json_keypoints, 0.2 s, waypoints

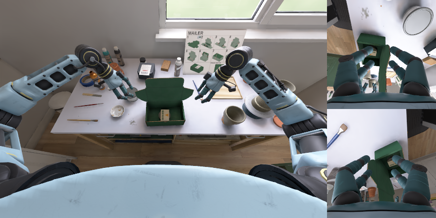R 466 -189 947, 0 30 -95, -92 37 11, 46, tips 19 -32 131, 19 31 131, -19 31 131, -19 -31 131. L 473 186 955, 4 -35 -93, 98 20 -3, 35, tips 18 25 131, 19 -26 131, -19 -25 131, -19 26 131. Base. Head 1 60. Camera 121 1 1394, 50 1 -86, 1 -100 0
{"right": {"points": [465.7, -225.8, 1061.3, 496.5, -201.5, 943.2, 435.3, -177.3, 950.8], "thumb": [18.8, -31.8, 131.0], "index": [18.6, 30.7, 131.0], "middle": [-18.6, 31.4, 131.2], "ring": [-18.6, -30.8, 131.0]}, "left": {"points": [468.4, 228.4, 1066.9, 499.9, 191.4, 953.9, 446.5, 180.6, 955.7], "thumb": [18.5, 25.2, 131.3], "index": [18.6, -25.5, 131.0], "middle": [-18.6, -25.1, 130.9], "ring": [-18.6, 25.6, 131.1]}, "base": [0.0, 0.0, 0.000], "head": [0.012, 1.040]}

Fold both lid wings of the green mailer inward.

{"right": {"points": [490.1, -232.2, 1066.6, 520.8, -194.0, 953.0, 461.6, -187.0, 955.1], "thumb": [18.8, -28.4, 131.0], "index": [18.6, 27.3, 131.0], "middle": [-18.6, 26.8, 130.7], "ring": [-18.6, -26.7, 130.5]}, "left": {"points": [481.5, 225.4, 1068.7, 512.8, 184.2, 957.1, 458.8, 178.1, 957.4], "thumb": [18.5, 25.4, 131.3], "index": [18.6, -25.1, 131.6], "middle": [-18.6, -25.8, 131.7], "ring": [-18.6, 25.9, 131.3]}, "base": [0.1, 0.1, 0.000]}
